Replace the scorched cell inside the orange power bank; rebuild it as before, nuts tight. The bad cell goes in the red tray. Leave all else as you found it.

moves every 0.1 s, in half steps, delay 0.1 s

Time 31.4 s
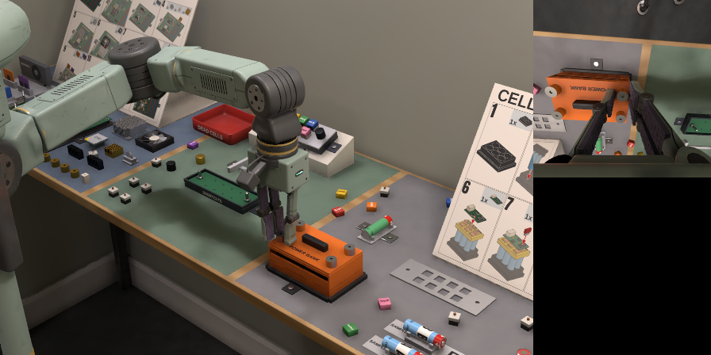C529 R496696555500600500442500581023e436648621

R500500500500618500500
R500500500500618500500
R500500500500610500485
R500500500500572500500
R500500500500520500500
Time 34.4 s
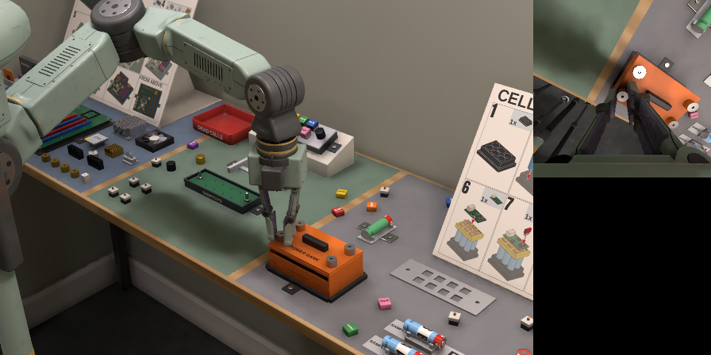C529 R496696555500600500600500499016e432627618

R500500500500476500500
hold
hold
R500500500500502500510
R500500500500512500508
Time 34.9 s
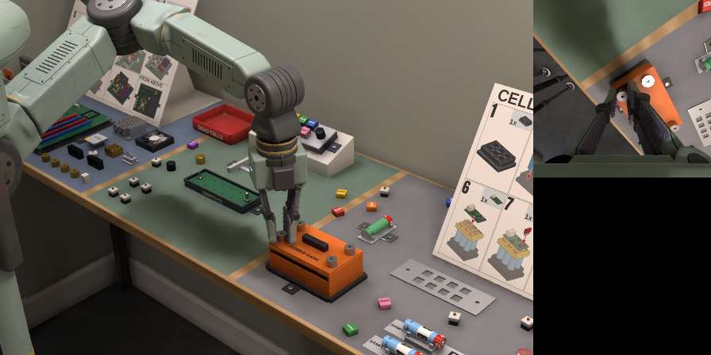C529 R496696555500600500598500519016e431626617

R500500500500552500500
R500500500500594500500e507534509
R500500500500616500500
R500500500500620500500
R500500500500620500500
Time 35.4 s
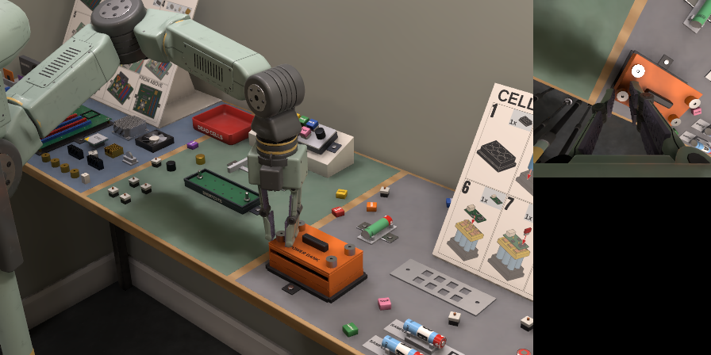C529 R496696555500600500587500451024e433633619

R500500500500620500500
R502502501500620500500
R502500501500618500500
R500500500501616498500
R500500500501616498500e505528504
